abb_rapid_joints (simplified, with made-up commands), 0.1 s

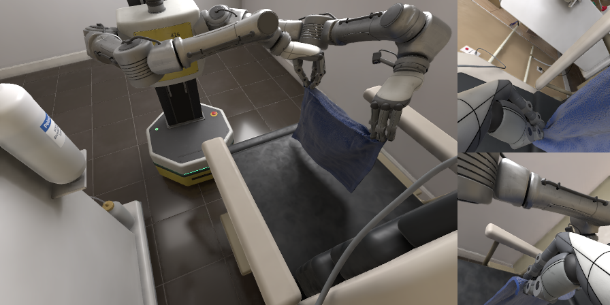R joints 107 5 -63 64 -111 50 -154, 546 391 862, 27 24 -93, 41 85 34, 0, tips 17 39 135, 25 55 136, 6 54 136, -11 51 132. L joints 74 63 -34 60 104 -75 -60, 799 428 863, 39 -5 -92, -38 90 -21, 0, tips 17 -42 135, 26 -54 136, 6 -55 137, -11 -51 131. Torso joints 390. Camera 1044 -33 1299, -59 16 -79, 32 94 -5
T_ROB_R: MoveAbsJ [106.8,4.8,-63.1,64.3,-111.2,49.5,-154.2], v10, fine, tool0;
T_ROB_R: g_MoveTo 0.0;
T_ROB_R: Set_thumb [16.6,39.4,135.5];
T_ROB_R: Set_index [25.0,54.9,136.0];
T_ROB_R: Set_middle [6.5,53.8,136.4];
T_ROB_R: Set_ring [-11.2,50.9,131.5];
T_ROB_L: MoveAbsJ [73.6,63.0,-34.3,60.4,104.5,-74.8,-59.7], v10, fine, tool0;
T_ROB_L: g_MoveTo 0.0;
T_ROB_L: Set_thumb [17.1,-42.4,135.0];
T_ROB_L: Set_index [26.1,-54.4,135.8];
T_ROB_L: Set_middle [5.7,-55.4,137.5];
T_ROB_L: Set_ring [-11.0,-51.5,131.5];
Set_torso [389.7];

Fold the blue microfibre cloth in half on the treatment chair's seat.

T_ROB_R: Set_thumb [18.6,58.4,128.5];
T_ROB_R: Set_index [22.8,43.7,132.2];
T_ROB_R: Set_middle [5.7,46.2,132.8];
T_ROB_R: Set_ring [-11.1,51.4,131.6];
T_ROB_L: Set_thumb [19.2,-60.9,128.9];
T_ROB_L: Set_index [22.9,-44.1,131.3];
T_ROB_L: Set_middle [5.5,-46.3,132.7];
T_ROB_L: Set_ring [-11.0,-52.2,131.5];
